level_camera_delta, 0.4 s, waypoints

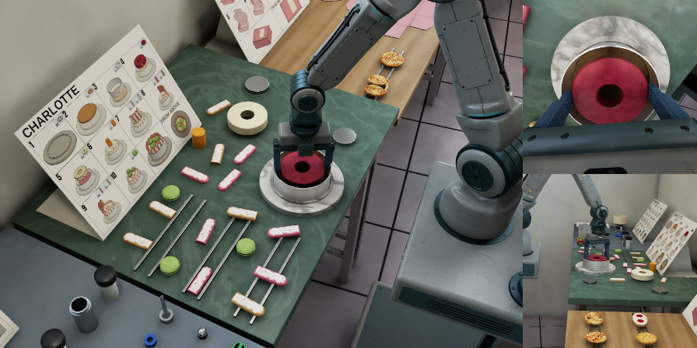R 88 1003 940, 0 100 0, 100 0 5, 104. Base. Camera 1065, 0 74 67, 100 1 0

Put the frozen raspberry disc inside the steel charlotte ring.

R500511500500500500497 B500500500
